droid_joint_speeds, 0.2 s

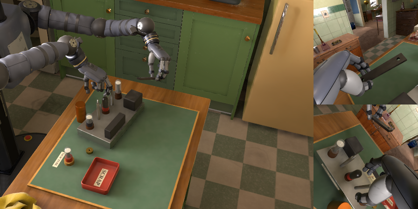R joints 128 39 -113 118 -100 71 -109, 503 -128 164, -1 -11 -99, 99 12 -2, 54, tips 15 12 125, 23 82 126, 6 81 126, -10 40 66, -21 39 59. L joints 79 13 -47 59 76 -61 11, 716 -16 197, -1 -52 -86, -86 45 -26, 15, tips 15 -32 124, 24 -62 126, 7 -62 125, -10 -42 56, -22 -42 51. Torso joints 611. Camera 881 -1162 1073, -10 74 -66, 98 19 7

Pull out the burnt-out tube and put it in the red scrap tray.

[-0.28, 0.15, 0.06, -0.25, -0.05, -0.50, -0.40, 0.44, 0.000, 0.000, 0.000, 0.000, 0.000, 0.000, 0.000, 0.000, 0.000, 0.000, 0.000, 0.000, 0.000, 0.000, 0.000, 0.00, 0.01, 0.00, 0.01, 0.00, 0.00, 0.01, 1.00, 0.000, 0.000, 0.000, 0.000, 0.000, 0.000, 0.000, 0.000, 0.000, 0.000, 0.000, 0.000, 0.000, 0.000, 0.000, 0.000]
